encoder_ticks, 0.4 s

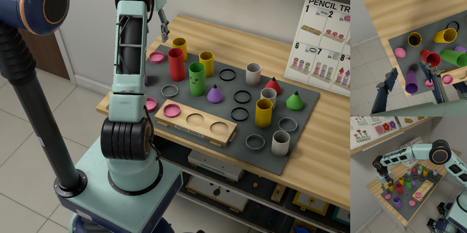R joints -22 46 8 67 -6 68 34, 578 276 177, -1 0 -100, -6 -100 0, 75. Torso joints 339. Base. Camera -486 -511 1189, 55 38 -74, 50 -86 -8
1799,2571,2144,2811,1976,2824,2435,75,339,0,0,2048

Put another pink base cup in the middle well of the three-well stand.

1769,2728,2133,2647,1970,2824,2452,75,339,0,0,2048
